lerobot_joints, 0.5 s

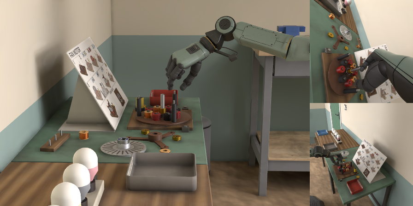R joints 26 -11 115 32 -63 -74, 517 -105 126, 36 -26 -90, 79 59 14, 19, tips 20 30 149, 20 82 150, 8 52 89, -13 48 80. Torso joints 772. Base. Camera 529 1663 511, 4 -97 -25, -100 -4 -1
{"j1.pos": 26.4, "j2.pos": -11.2, "j3.pos": 114.6, "j4.pos": 31.9, "j5.pos": -62.9, "j6.pos": -74.0, "grip.pos": 16, "thumb_x.pos": 19.8, "thumb_y.pos": 29.5, "thumb_z.pos": 148.6, "index_x.pos": 20.0, "index_y.pos": 82.5, "index_z.pos": 150.1, "middle_x.pos": 7.8, "middle_y.pos": 52.2, "middle_z.pos": 89.5, "ring_x.pos": -13.4, "ring_y.pos": 48.3, "ring_z.pos": 79.6, "t1.pos": 771.8, "forward.pos": 0.0, "left.pos": 0.0, "turn_left.pos": 0.0}

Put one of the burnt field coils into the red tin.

{"j1.pos": 26.4, "j2.pos": -11.6, "j3.pos": 104.7, "j4.pos": 35.4, "j5.pos": -54.2, "j6.pos": -80.7, "grip.pos": 17, "thumb_x.pos": 19.9, "thumb_y.pos": 29.1, "thumb_z.pos": 148.7, "index_x.pos": 19.9, "index_y.pos": 82.4, "index_z.pos": 150.1, "middle_x.pos": 7.7, "middle_y.pos": 52.4, "middle_z.pos": 89.8, "ring_x.pos": -13.4, "ring_y.pos": 48.4, "ring_z.pos": 80.2, "t1.pos": 771.8, "forward.pos": 0.0, "left.pos": 0.0, "turn_left.pos": 0.0}
